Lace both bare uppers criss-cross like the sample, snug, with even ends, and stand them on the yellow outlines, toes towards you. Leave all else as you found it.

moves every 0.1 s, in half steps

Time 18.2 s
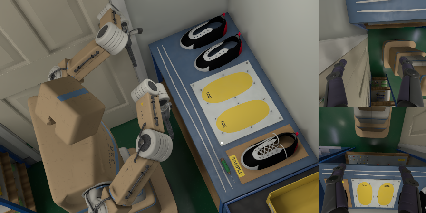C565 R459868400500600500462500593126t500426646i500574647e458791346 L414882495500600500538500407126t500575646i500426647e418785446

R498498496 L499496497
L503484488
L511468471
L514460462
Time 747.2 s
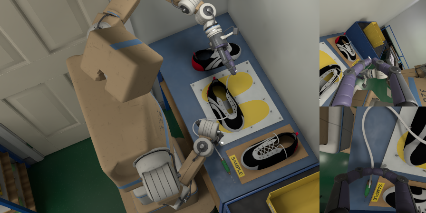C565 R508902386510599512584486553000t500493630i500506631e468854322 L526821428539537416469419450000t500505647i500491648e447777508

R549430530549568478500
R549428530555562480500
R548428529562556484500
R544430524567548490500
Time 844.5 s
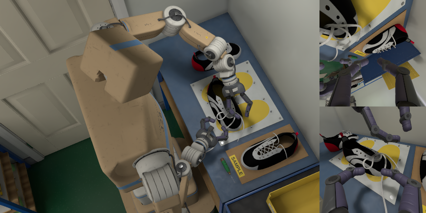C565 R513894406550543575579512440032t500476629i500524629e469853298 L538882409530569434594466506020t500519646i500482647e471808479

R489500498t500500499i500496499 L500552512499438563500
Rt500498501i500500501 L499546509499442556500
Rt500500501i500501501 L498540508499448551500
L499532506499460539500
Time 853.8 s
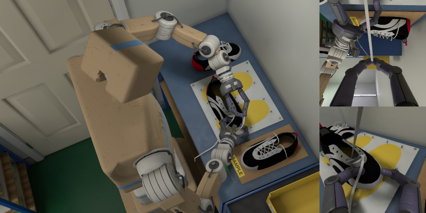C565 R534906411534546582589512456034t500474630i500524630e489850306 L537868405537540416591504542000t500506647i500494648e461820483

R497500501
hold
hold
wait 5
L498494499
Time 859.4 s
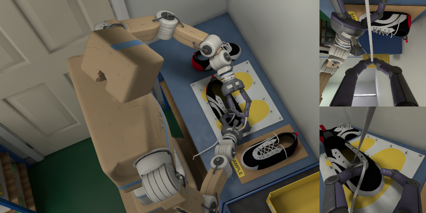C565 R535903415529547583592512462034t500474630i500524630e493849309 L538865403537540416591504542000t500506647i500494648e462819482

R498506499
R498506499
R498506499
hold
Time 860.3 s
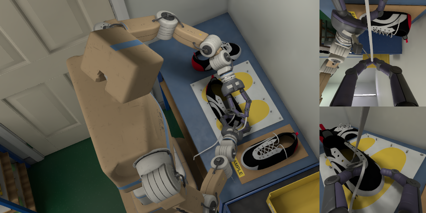C565 R535904416528546584592513462033t500475629i500524630e493849309 L538865403537540416591504542000t500506647i500494648e462819482

L500492496t500476486i500534478
L500492496
L500492496
Rt500499502 L500490496
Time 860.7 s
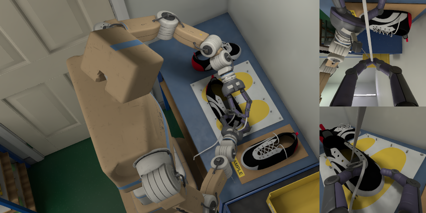C565 R535904416529546584592513462033t500475629i500524630e493849309 L539864402537540416591504542000t500506647i500494648e463818482

L500490496
L500488496
L497498501
hold
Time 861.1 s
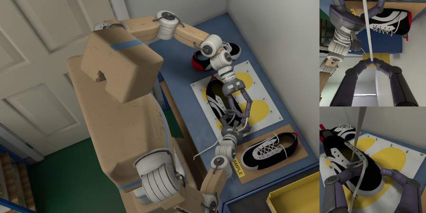C565 R535904415528546584592513462033t500475630i500524630e493849309 L539863402537540416591504542000t500506647i500494648e463818482

hold
hold
hold
hold
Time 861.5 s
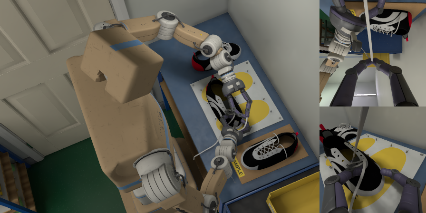C565 R535904415528546584592513462033t500475630i500524630e493849309 L539863402537540416591504542000t500506647i500494648e463818482

Rt500498502
hold
R494504499
R487502499
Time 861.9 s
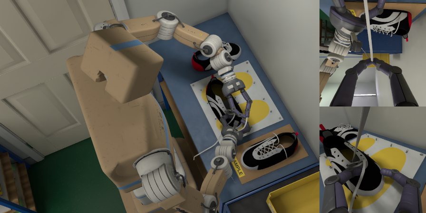C565 R535904415529546584592513462033t500475630i500524630e493849309 L539864402537540416591504542000t500506647i500494648e463818482

R477494500 L494494506
R475482499t500498502 L485488524
R476470493497502498500t500501500 L475480545502498501500
R472464473491508499500t500504498i500496499 L464474570503496502500
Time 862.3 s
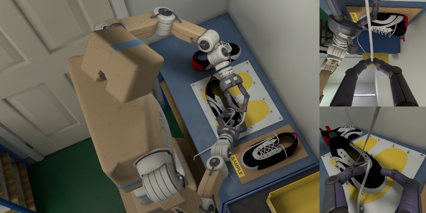C565 R531902415529547583591512461034t500473632i500524630e491850306 L537862407538541417590504543000t500506647i500494648e460817486

R462464451482518503500t500503498i500499500 L457474582503496502500
R452470429463536508500t500505499i500495500 L455484585504498500500
R446476413447550514500i500496501e439516496 L455494581503500502500
R443488416446548523500i500496500e467512527 L460502569503502502500
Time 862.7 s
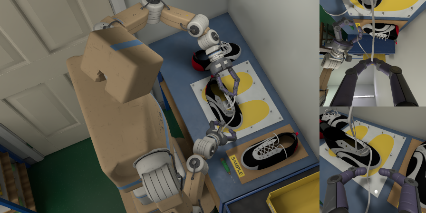C565 R520896399543570556577504436024t500479630i500520631e480852300 L527859426539544419589504545000t500506647i500494648e449814499

R446500423451542531500t500502500i500496500e536498548 L468506565503500502500
R450510425453538539500t500503500e583484556 L476506546503500502500
R452520417453538546500t500499500i500499500e575484550 L486504527
R453532408450536559500t500501499i500496499e513500541 L492498509
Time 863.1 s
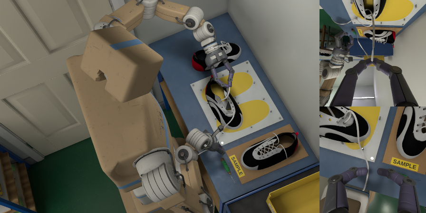C565 R510899382529594520557500418020t500481630i500517630e490850307 L524861435538546420589504545000t500506647i500494648e443811503

R451540407452532567500t500499500i500499500e460516534
R459530433466522552500t500502499i500496498 L498496496
R478514468483512527500t500500501i500500501
R495504490t500502501i500501501
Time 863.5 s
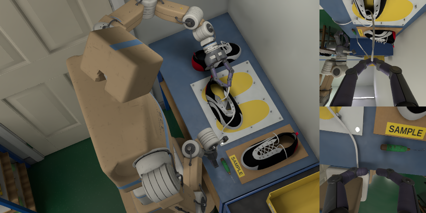C565 R502905371500600500546500411017t500481630i500515630e484852312 L523860435538546420589504545000t500506647i500494648e443811503

hold
hold
R499498497
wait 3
R499498497 L499498497
hold
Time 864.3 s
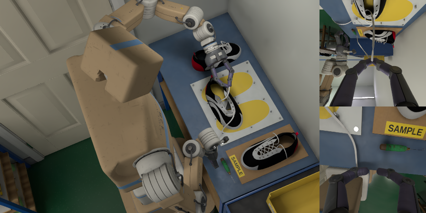C565 R502905370500600499546500411017t500483630i500516631e484852312 L523860435538546420589504545000t500506647i500494648e443811503

R499498497 L498498496
hold
hold
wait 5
R479504511504500490500
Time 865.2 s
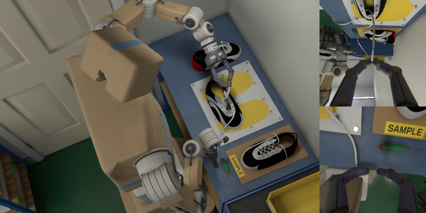C565 R502905370500600500546499411017t500483630i500516631e484853312 L523861435538546420589504545000t500506647i500494648e443811503

R458510523509500482500
R443512531515502476500
R442512530515502476500
R459508522510500483500
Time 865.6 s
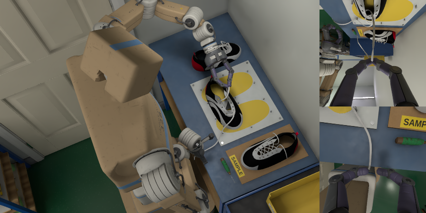C565 R492908377517598507545499411017t500483630i500516631e487852311 L523861435538546420589504545000t500506647i500494648e443811503

R478504510507500493500
hold
hold
hold
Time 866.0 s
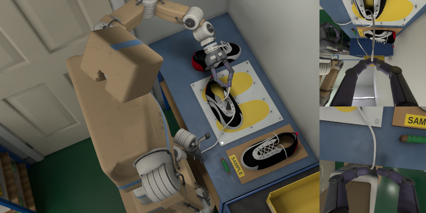C565 R491909378519598509545500411017t500483630i500516631e488851312 L523861435538546420589504545000t500506647i500494648e443811503

hold
hold
R516506505500506500500
R529516511500510500500
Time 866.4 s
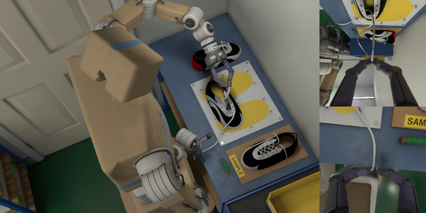C565 R493910379519598509542500409017t500483630i500516631e487852312 L523861435538546420589504545000t500506647i500494648e443811503

R523522509500510500500
R509522501
R502516497
R498510496
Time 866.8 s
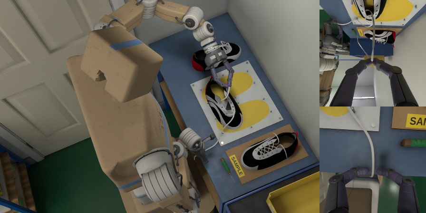C565 R495914380518598508540500408017t500483630i500516631e479854313 L523861435538546420589504545000t500506647i500494648e443811503

hold
hold
hold
R499498497t500505500i500495500
hold
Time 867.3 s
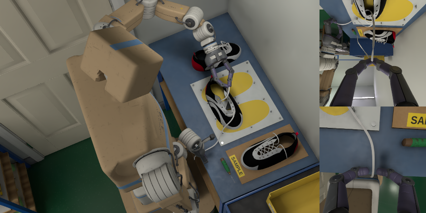C565 R495915380519598508540500408012t500485630i500514631e478854313 L523861435538546420589504545000t500506647i500494648e443811503

Rt500505500i500495500
Rt500504500i500495500
Rt500503500i500495500
Rt500503500i500495500
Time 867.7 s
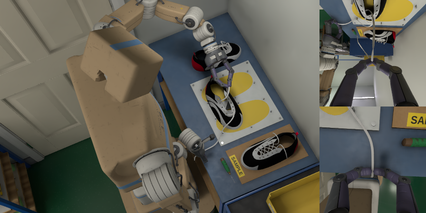C565 R495915380519598508540500408002t500490631i500508631e478854313 L523861435538546420589504545000t500506647i500494648e443811503

Rt500504500i500495500
Rt500505499i500494499
Rt500505499i500494499
Rt500501499i500498499
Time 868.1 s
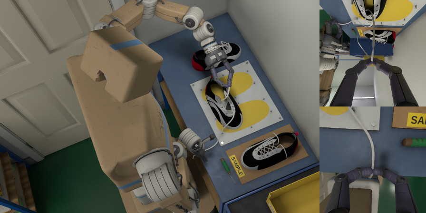C565 R495915380519598508540500408000t500492632i500506632e478854313 L523861435538546420589504545000t500506647i500494648e443811503

Rt500503497i500495496
Rt500506496i500491495
Rt500507495i500489493
Ri500490494
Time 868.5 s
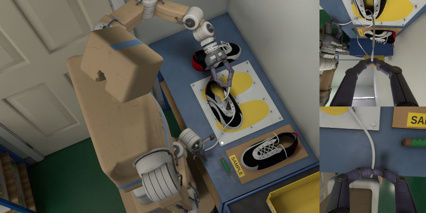C565 R495915380519598508540500408000t500493631i500505631e478854313 L523861435538546420589504545000t500506647i500494648e443811503

Rt500506496
hold
hold
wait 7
R504478500
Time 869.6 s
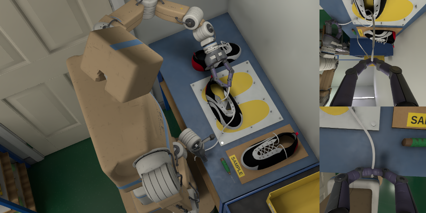C565 R495915380519598508540500408000t500493630i500505631e478854313 L523861435538546420589504545000t500506647i500494648e443811503

R508460502
R510456504
R509462501
R504476500
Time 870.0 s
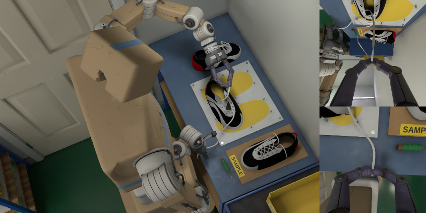C565 R497907380519598508540500408000t500493630i500505631e488851314 L524861435538546420589504545000t500506647i500494648e443811503

hold
hold
hold
hold
R495476497
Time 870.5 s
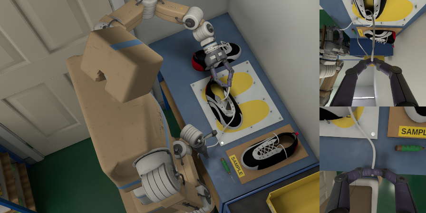C565 R497906381519598508540500408000t500493630i500505631e489851314 L523861435538546420589504545000t500506647i500494648e443811503

R497454498503500499500
R524448510511498497500
R553448528524498496500
R573450542537500490500
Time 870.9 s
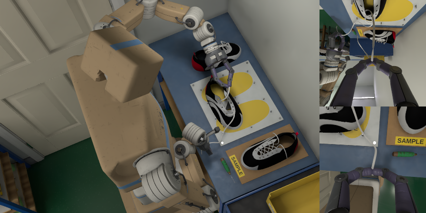C565 R500898383520597514540504409000t500493630i500505631e494849313 L523861435538546420589504545000t500506647i500494648e443811503

R583448548546504482500
R585444545548508468500
R586440536548514456500e344524506
R581434528546512451500e366508489
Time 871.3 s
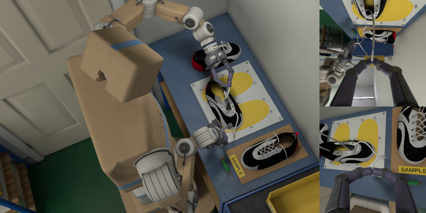C565 R520885394539581544540528413000t500493630i500505631e471855314 L523861435538546420589504545000t500506647i500494648e443811503

R573430523547504449500e424500463
R563422524549492455500e499496436
R558418524550480465500
R559408527555462475500
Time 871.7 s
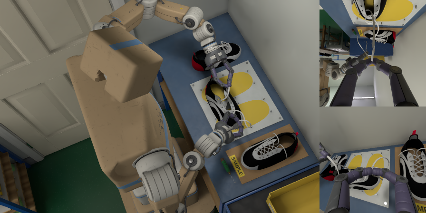C565 R535869399557549566553540425000t500493630i500505631e467854304 L523861435538546420589504545000t500506647i500494648e443811503

R555408524556448485500
R540424515544448497500
R525448508530460504500
R511470505517478503500
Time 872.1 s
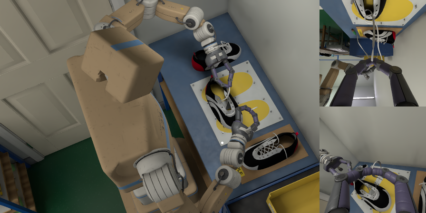C565 R544854404535521591573554459000t500493630i500505631e489848293 L524861435538546420589504545000t500506647i500494648e443811503

hold
hold
hold
hold
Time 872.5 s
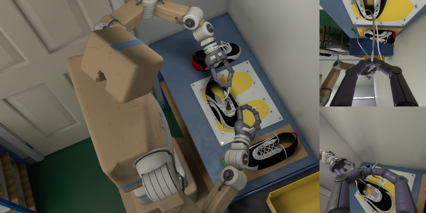C565 R545852404532519593575556463000t500493630i500505631e491847293 L523861435538546420589504545000t500506647i500494648e443811503

hold
hold
hold
hold
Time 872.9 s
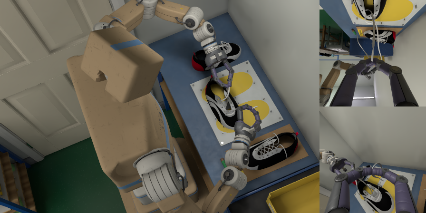C565 R545852404532519593575556464000t500493630i500505631e491847293 L523861435538546420589504545000t500506647i500494648e443811503

hold
L489506472498500499500
L478518444497500498500
R497496498 L467528419495500497500
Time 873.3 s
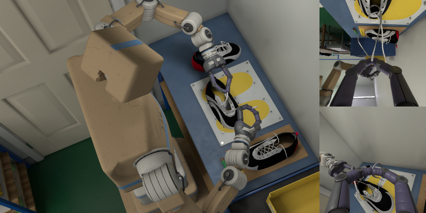C565 R545852404532519593575556464000t500493630i500505631e491847293 L521863428539544419589504545000t500506647i500494648e442814502

L463532407496500495500
L462538404496498495500
L465540411497496498500
L468546415498494499500
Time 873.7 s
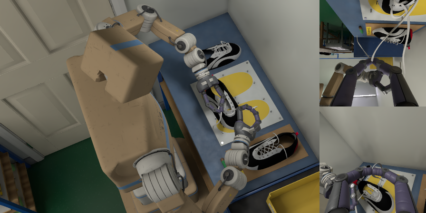C565 R545852404532519593575556464000t500493630i500505631e491847293 L513872409541541419589503546000t500506647i500494648e440824497

L472550420500494500500
L477554427502492501500
L480556434503492502500
L483554443507494504500
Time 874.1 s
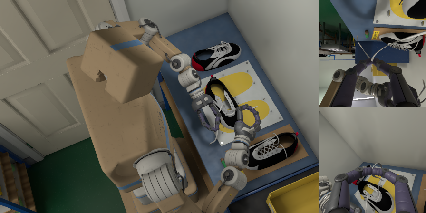C565 R545852404532519593575556464000t500493630i500505631e491847293 L509883395544543421586503550000t500506647i500494648e439834487

L489552453509494505500
L494548464513496506500
L498544476515498507500
L498544492514502508500
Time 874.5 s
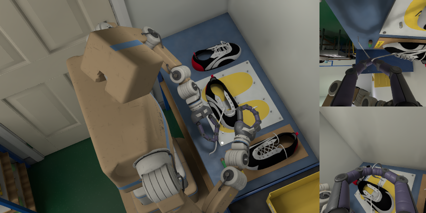C565 R545852404532519593575556464000t500493630i500505631e491847293 L508894388543551426585503552000t500506647i500494648e441839479

L496544507515502509500
L495538523515504509500
L492536533515506509500
L493534535514508508500
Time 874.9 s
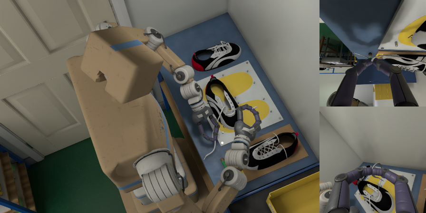C565 R545852404532519593575556464000t500493630i500505631e491847293 L507902392538560430587503550000t500506647i500494648e444838478

R497498501 L493532531515508507500
L496520521511506505500
L497510512
L497502505503500502500
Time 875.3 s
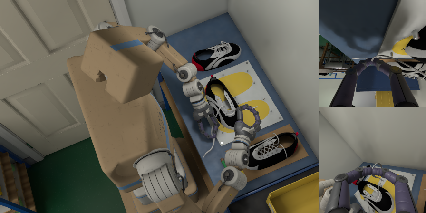C565 R545852404532519593575556464000t500493630i500505631e491847293 L507907397533567433589502546000t500506647i500494648e446837478

L497498501502500501500
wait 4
L497498501
hold
L496498502
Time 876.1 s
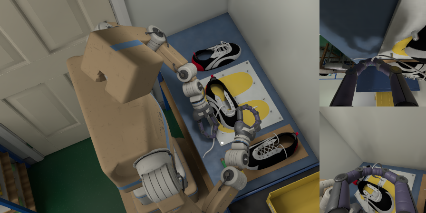C565 R545852404532519593575556464000t500493630i500505631e491847293 L507907397533567434589502546000t500506647i500494648e447836478

hold
hold
hold
L502498497500482500500
L506500494502464501500
